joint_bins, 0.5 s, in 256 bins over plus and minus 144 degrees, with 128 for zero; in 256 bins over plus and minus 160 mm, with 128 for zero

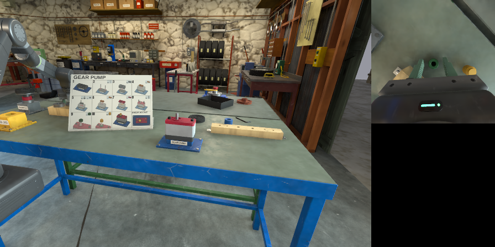R joints -21 60 52 11 50 149, 751 238 20, 24 25 -94, 73 -68 0, 49. Torso joints 449. Base. Camera -274 -698 367, 92 15 -36, 17 -98 2

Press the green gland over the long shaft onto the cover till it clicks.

128 128 128 128 128 128 37 128 128 128 128
